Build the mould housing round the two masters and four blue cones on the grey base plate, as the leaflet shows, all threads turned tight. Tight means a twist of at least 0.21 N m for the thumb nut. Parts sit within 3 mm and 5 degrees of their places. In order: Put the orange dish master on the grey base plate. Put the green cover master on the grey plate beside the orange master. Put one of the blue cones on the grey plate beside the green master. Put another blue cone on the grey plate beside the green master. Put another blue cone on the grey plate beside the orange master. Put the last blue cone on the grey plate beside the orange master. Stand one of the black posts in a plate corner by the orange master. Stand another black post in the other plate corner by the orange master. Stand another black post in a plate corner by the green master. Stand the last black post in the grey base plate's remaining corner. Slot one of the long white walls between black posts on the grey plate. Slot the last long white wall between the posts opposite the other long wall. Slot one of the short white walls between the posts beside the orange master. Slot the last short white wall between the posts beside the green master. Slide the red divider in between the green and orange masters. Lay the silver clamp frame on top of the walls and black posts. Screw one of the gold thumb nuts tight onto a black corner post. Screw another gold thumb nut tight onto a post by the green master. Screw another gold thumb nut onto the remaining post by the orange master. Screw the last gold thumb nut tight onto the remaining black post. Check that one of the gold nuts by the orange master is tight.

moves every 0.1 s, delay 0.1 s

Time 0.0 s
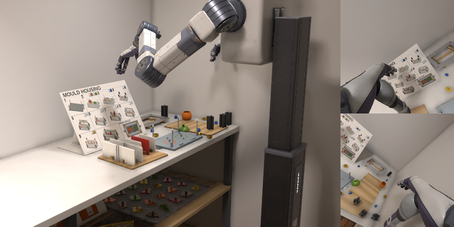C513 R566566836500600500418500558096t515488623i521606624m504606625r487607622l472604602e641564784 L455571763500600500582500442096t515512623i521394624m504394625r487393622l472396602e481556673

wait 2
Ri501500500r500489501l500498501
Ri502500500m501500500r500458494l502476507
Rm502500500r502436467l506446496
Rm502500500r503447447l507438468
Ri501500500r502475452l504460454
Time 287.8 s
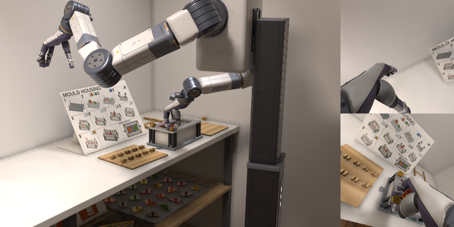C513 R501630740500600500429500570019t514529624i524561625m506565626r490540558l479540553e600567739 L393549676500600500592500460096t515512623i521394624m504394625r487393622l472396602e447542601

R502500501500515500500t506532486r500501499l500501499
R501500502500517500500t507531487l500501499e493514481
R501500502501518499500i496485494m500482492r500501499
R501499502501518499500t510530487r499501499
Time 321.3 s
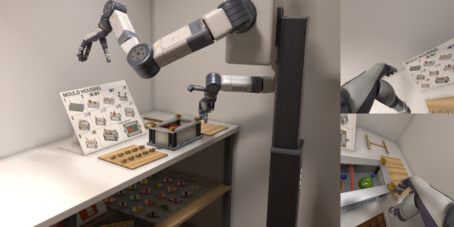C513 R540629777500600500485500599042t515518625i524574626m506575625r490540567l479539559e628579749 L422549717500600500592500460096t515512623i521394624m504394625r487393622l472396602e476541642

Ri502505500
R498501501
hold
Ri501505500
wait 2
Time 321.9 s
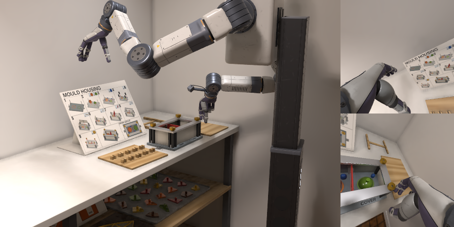C513 R540629777500600500485500599042t515518625i524575625m506575625r490540567l479539559e628579749 L422549717500600500592500460096t515512623i521394624m504394625r487393622l472396602e476541642

hold
Ri501504501
hold
hold
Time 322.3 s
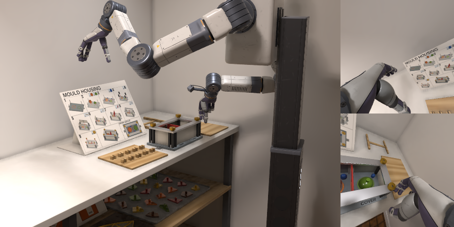C513 R540629777500600500485500599043t515518625i524576625m506575625r490540567l479539559e628579749 L422549717500600500592500460096t515512623i521394624m504394625r487393622l472396602e476541642

hold
hold
R502492502t500501500i500501500m500499500r500500499
R504486503500497500500t501506499i500497499m500497499
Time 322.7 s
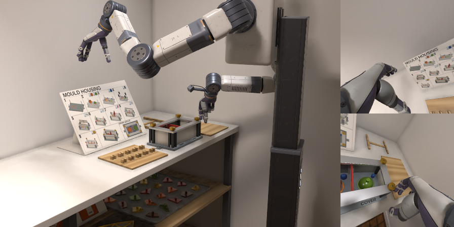C513 R540629777500600500485500599043t515518625i524576626m506575625r490540567l479539559e628578749 L422549717500600500592500460096t515512623i521394624m504394625r487393622l472396602e476541642

R499488505500485500500t501511498i499494499m500495499r500500497l500500498
R491495507500472500500t501513498i499492499m500494499r500500497l501500497e514484541
R485499510500462500500t499500501i500497501m500499501r500500501l500500501e513477558
R483501511500458500500t500499501i500500501m500499500r500500501l500500501e509471564
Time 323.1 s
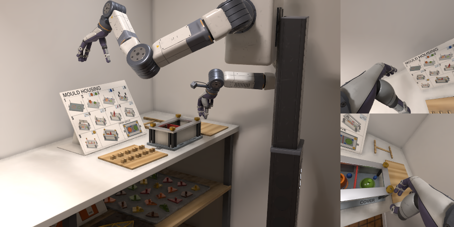C513 R539625779500600500459500591027t516529623i523571625m506570624r490540564l479539557e633572763 L422549716500600500592500460096t515512623i521394624m504394625r487393622l472396602e476541642

R484502511500461500500t499493501m500502500r500500502e504469560
R487503508499469501500m500501500l500500501e499472548
R492509504499482501500t500497500e497485527
R497514502
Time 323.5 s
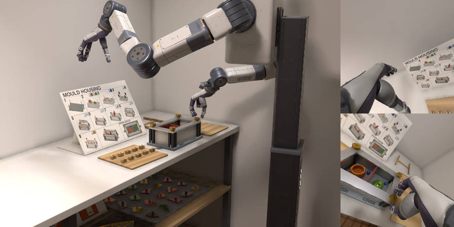C513 R533626783500600500420500560034t515523624i523572626m506571625r490540566l479539559e633562783 L422549717500600500592500460096t515512623i521394624m504394625r487393622l472396602e476541642

R499511500500499500500
hold
hold
hold
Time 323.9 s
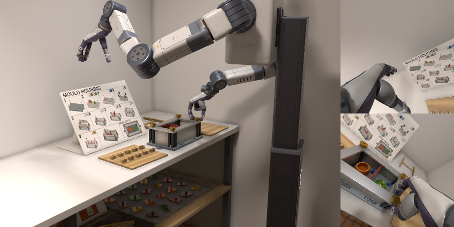C513 R532630783500600500418500558034t515522624i523572626m506572625r490540566l479539560e633563782 L422549717500600500592500460096t515512623i521394624m504394625r487393622l472396602e476541642

hold
Rt500505500i500494500m500495500
hold
Ri500494499m500495500
Rt500503500i500494499m500495500
Rt500503500i500494500m500495500
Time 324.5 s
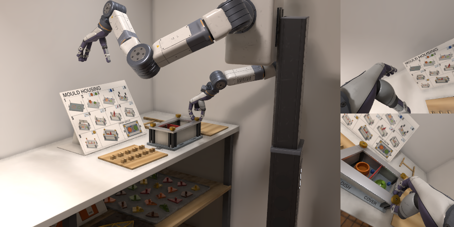C513 R532630783500600500418500558024t515527624i523565625m506567625r490540566l479539560e633563782 L422549717500600500592500460096t515512623i521394624m504394625r487393622l472396602e476542642

Rt500503500i500496500m500498500
Ri500500499
R501500500t500508498i500498499m500496498r500500498l500501498
Rt501514496i499495498m499493497r500500497l501500497
Rt501514496i499493498m499492497
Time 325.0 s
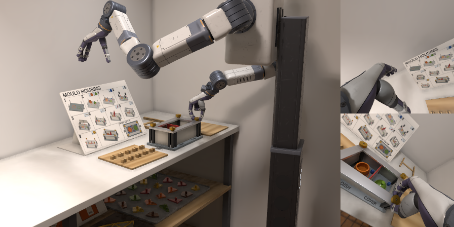C513 R532630783500600500418500558021t515529624i524564625m507565626r490540565l478539559e633563782 L422549717500600500592500460096t515512623i521394624m504394625r487393622l472396602e476542642

R500500500500502500500t501515496i499492498m499491497r500500497l501501497
R500500500500511500500t501514496r500500497l501501497
R500500501500521500500m500491497
R500500500500527500500r500500497l500500498
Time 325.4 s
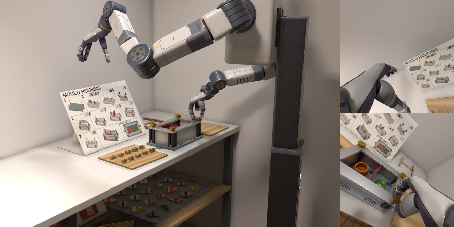C513 R532630783500600500425500566019t515529624i524562625m506564625r490540561l479540555e632568776 L422549717500600500592500460096t515512623i521394624m504394625r487393622l472396602e476542642

R501500500500528500500
R501500500500528500500r500501497l500500498e484522464
R501500500500527500500
R501500500500527499500
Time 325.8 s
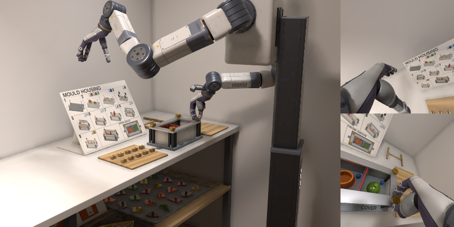C513 R532630783499600500456500590019t516529624i524562625m506564626r491540558l479540553e626577761 L422549717500600500592500460096t515512623i521394624m504394625r487393622l472396602e476541642

R501500500500528499500r499501499l500501499
R501500499500528499500
R501500499500528500500e474511483
R501500499500527500500r500501499l500501499e475507498
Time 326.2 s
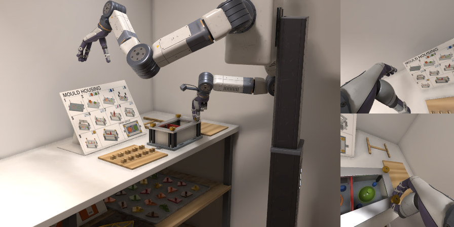C513 R532630783500600500495500600019t516530624i524563625m506565626r490541557l479541552e616583749 L422549717500600500592500460096t515512623i521394624m504394625r487393622l472396602e476541642

R501500499500526499500e476505506
R501500499500520499500
R501500499500514500500
R501500499500510500500
